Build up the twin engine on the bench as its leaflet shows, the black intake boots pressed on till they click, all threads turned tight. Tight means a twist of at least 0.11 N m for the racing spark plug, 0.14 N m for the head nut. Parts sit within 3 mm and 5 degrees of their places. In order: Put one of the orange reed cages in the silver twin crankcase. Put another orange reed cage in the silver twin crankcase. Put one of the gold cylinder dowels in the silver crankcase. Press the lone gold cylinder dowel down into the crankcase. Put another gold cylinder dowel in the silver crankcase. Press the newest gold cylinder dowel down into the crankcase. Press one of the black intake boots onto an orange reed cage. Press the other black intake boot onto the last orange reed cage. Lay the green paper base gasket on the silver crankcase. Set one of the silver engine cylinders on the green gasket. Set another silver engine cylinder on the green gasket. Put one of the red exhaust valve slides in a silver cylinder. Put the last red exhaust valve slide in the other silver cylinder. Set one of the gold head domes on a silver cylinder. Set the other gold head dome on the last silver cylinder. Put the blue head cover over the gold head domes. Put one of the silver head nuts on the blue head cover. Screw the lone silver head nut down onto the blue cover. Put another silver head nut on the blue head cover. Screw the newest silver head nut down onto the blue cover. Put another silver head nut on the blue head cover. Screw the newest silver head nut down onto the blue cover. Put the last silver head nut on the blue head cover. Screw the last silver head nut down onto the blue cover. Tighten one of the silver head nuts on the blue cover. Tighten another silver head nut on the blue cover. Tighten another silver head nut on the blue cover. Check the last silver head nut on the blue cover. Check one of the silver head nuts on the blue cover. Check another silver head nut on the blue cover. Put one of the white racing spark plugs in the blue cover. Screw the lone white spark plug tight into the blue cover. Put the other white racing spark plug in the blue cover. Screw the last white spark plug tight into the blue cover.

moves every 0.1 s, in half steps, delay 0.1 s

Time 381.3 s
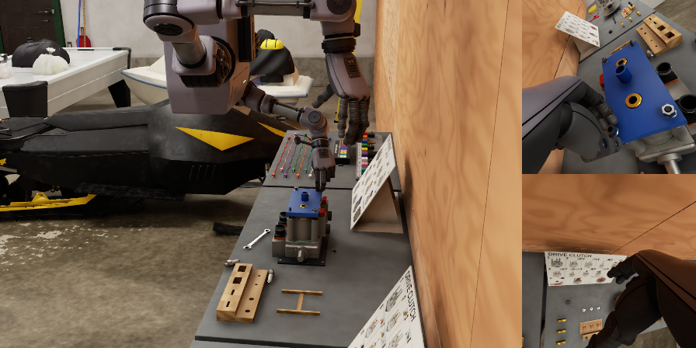C519 R534574541465589530561546435096t515488623i526605624m505606625r484606622l460602603e455516537 L545689751499600501483499598017t515469624i522437625m505437626r489460565l473463559e473607793

L500498496498398498500
L500498496498400496500
L500498496500398496500
L498500496502396498500
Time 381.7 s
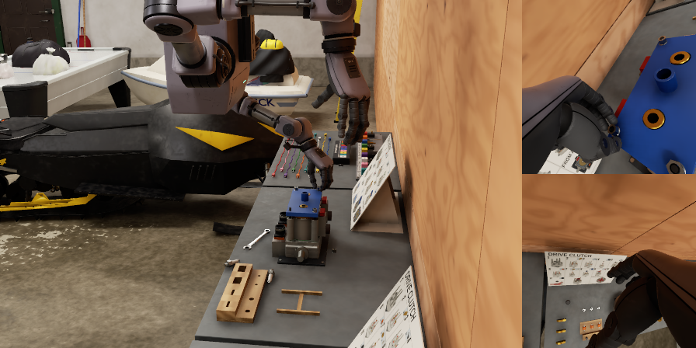C519 R534574541465589530561546435096t515488623i526605624m505606625r484606622l460602603e455516537 L545689751499600500415499553016t515469624i522437625m505437626r489460566l473463559e451611783

L502500498502390498500
L502500500502388498500
L500500500502386498500
L502498500502384500500
